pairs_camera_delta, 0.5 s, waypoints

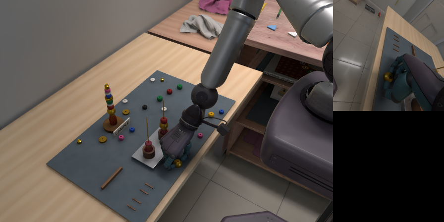R 33 166 914, 1 72 69, -76 46 -47, 12, tips 17 27 106, 17 65 108, 7 44 65, -10 40 58, -21 40 53. Base. Camera 1512, -1 -73 -68

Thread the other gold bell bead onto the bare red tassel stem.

position x=+0 y=-10 z=-8 rotation rx=+0.0 ry=+4.7 rz=+4.3 grip=-12 thumb thumb_x=+0 thumb_y=+5 thumb_z=-2 index index_x=+1 index_y=-7 index_z=-3 middle middle_x=+0 middle_y=+1 middle_z=-3 ring ring_x=+0 ring_y=+1 ring_z=-1 little little_x=+0 little_y=+1 little_z=-2 | base forward=+0 left=+1 turn_left=+0.0
